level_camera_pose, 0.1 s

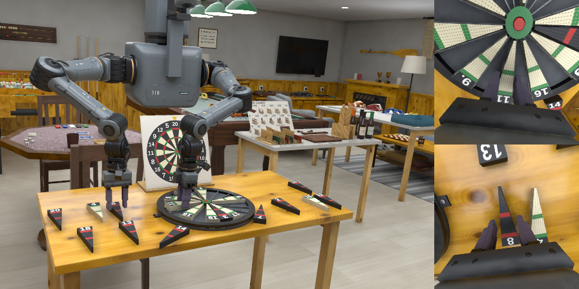R -316 552 1309, 3 100 -5, -88 0 -47, 44. L -86 544 1357, -6 100 -3, 48 0 -88, 31. Base. Camera 586, 2 23 97, 100 -7 0
R421638577503600495412500453044 L478636589494600497548500412031 B500500500

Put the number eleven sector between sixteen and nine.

R421639577503600494412500453044 L478637589495600497548500412027
